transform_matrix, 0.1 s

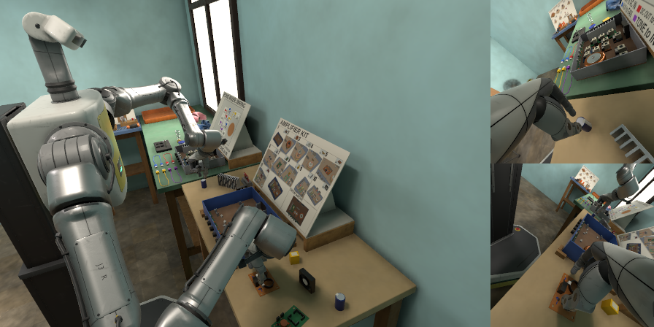R 414 -302 50, 0 0 -100, -1 100 0, 29, tips 13 19 134, 16 82 135, 7 47 80, -11 43 71. L 424 319 69, 0 0 -100, 51 -86 0, 6, tips 16 -35 135, 17 -67 135, 7 -47 80, -11 -43 71. Base. Camera 214 -849 684, 31 84 -44, 92 -38 -8
right matrix: -1.000 -0.008 -0.002 0.414 -0.008 1.000 0.003 -0.302 0.002 0.003 -1.000 0.050; gripper: 0.029; thumb: 0.013 0.019 0.134; index: 0.016 0.082 0.135; middle: 0.007 0.047 0.080; ring: -0.011 0.043 0.071
left matrix: 0.859 0.512 0.005 0.424 0.512 -0.859 0.000 0.319 0.004 0.002 -1.000 0.069; gripper: 0.006; thumb: 0.016 -0.035 0.135; index: 0.017 -0.067 0.135; middle: 0.007 -0.047 0.080; ring: -0.011 -0.043 0.071
base: 0.000 0.000 0.000

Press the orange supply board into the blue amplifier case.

right matrix: -1.000 -0.006 -0.002 0.414 -0.006 1.000 0.002 -0.303 0.002 0.002 -1.000 0.036; gripper: 0.025; thumb: 0.014 0.022 0.135; index: 0.016 0.078 0.135; ring: -0.011 0.043 0.070
left matrix: 0.859 0.512 0.004 0.424 0.512 -0.859 -0.001 0.319 0.003 0.003 -1.000 0.069; thumb: 0.016 -0.034 0.134; index: 0.016 -0.067 0.135; middle: 0.006 -0.047 0.080
